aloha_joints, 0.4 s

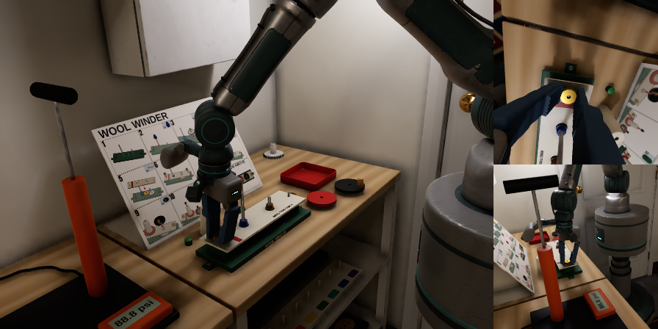R joints -44 41 100 -9 34 143, 468 392 63, 12 0 -99, 99 -3 12, 23. Torso joints 150. Base. Camera -129 870 517, 66 -65 -37, -71 -70 -6
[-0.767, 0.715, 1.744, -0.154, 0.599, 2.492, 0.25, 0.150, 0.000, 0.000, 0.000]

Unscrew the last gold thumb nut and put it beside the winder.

[-0.736, 0.702, 1.771, 0.039, 0.536, 1.359, 0.10, 0.150, 0.000, 0.000, 0.000]
